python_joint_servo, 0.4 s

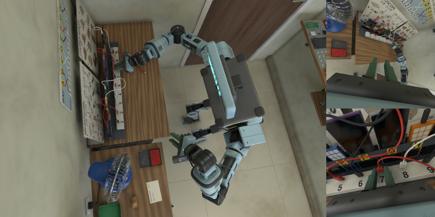R joints 78 59 -50 101 27 -53 -127, 673 -396 57, 84 -9 -53, -10 -99 0, 20. L joints 128 45 -39 101 106 -97 -121, 478 186 429, 36 -63 -69, -25 -78 58, 22. Torso joints 356. Base. Camera 669 303 1436, -17 -25 -95, -97 22 11
right.servo_j([1.358, 1.027, -0.875, 1.763, 0.479, -0.924, -2.221])
right.gripper.move(0.020)
left.servo_j([2.229, 0.783, -0.678, 1.763, 1.854, -1.688, -2.107])
left.gripper.move(0.022)
torso.move(0.356)
base.move(0.000, 0.000, 0.000)

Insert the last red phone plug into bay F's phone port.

right.servo_j([1.358, 1.030, -0.875, 1.766, 0.484, -0.927, -2.222])
right.gripper.move(0.027)
left.servo_j([2.228, 0.784, -0.677, 1.763, 1.855, -1.687, -2.107])
